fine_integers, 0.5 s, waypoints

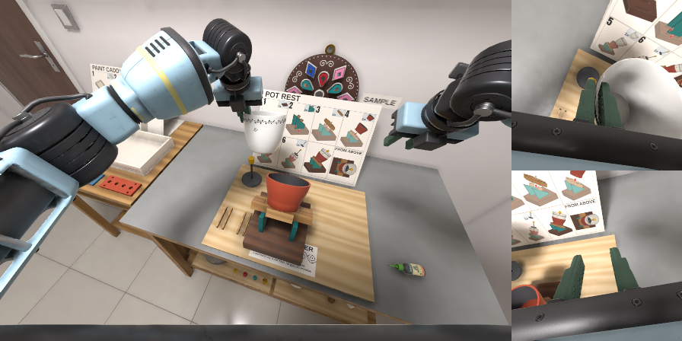R 526 -332 1069, 51 -14 -85, -26 -97 1, 36. L 664 29 1049, 35 -11 -93, -10 -99 8, 7. Base. Head 0 47. Camera 179 0 1344, 68 0 -73, 0 -100 0
52555,-33158,106875,29220,-3787,8317,3564,66391,2904,104852,29890,-1304,5456,668,0,0,0,0,8186

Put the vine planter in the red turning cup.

52552,-33143,106886,29224,-3785,8321,3564,62172,-6921,102942,28081,-6835,1879,49,-2,12,-1,5,8184
